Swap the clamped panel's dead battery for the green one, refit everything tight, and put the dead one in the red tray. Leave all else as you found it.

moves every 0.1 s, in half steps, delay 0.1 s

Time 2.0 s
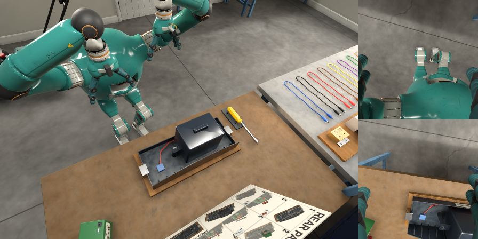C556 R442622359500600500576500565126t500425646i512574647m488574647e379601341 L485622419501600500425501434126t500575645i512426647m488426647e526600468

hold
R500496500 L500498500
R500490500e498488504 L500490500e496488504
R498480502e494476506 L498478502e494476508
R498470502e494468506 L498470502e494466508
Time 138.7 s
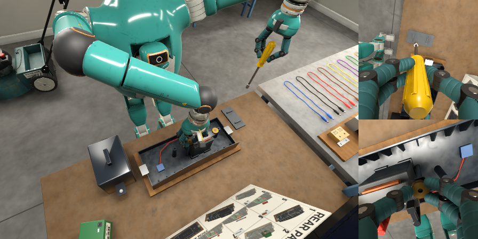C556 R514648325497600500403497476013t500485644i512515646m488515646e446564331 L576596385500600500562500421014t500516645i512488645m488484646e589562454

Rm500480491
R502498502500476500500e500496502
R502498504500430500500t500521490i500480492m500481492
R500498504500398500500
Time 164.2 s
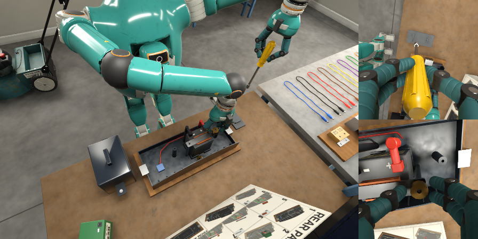C556 R539648339503600500598497519029t500476646i512522646m488522646e463579338 L576596385500600500562500421013t500516645i512488645m488484646e589562454

R500498502500618500500
R500498504500618500500e506484510
R502500502500620500500
R504500502500620498500e510484514
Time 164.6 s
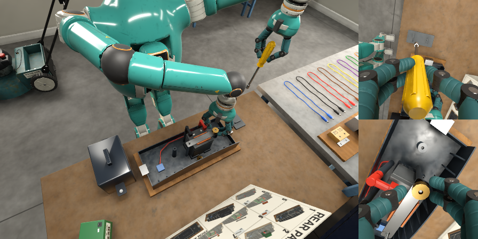C556 R539648340502600498576498436029t500476645i512522646m488522646e464575340 L576596385500600500562500422013t500516645i512488645m488484646e589562454

R504502500500620498500
R502498500500618500500
R502500500500618500500e512486516
R502500498500620500500
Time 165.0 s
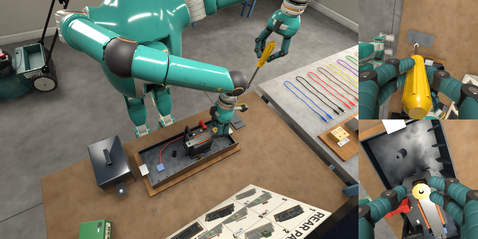C556 R539648340500600498497498400029t500476645i512522646m488522646e467573343 L576596385500600500562500422013t500516645i512488645m488484646e589562454

R504498498500620500500
R502498498500620500500t500504500i500496500m500496500e510488516
R502500498498618500500t500505500i500495500m500495500
R500500498498610500500t500505500
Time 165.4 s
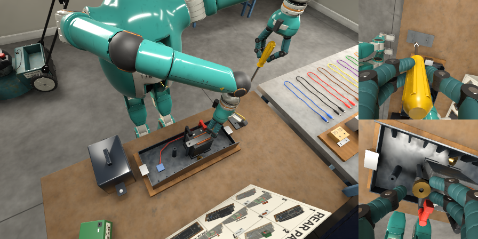C556 R540648340498600499419498441026t500478645i512521646m488521646e469571346 L576596385500600500562500422013t500516645i512488645m488484646e589562454

R500500498500568500500t500505500i500499500m500495500
R500500500500524500500t500504499i500497499m500498499
Rt500514494i500489496m500489496
Rt500522489i500482493m500483493
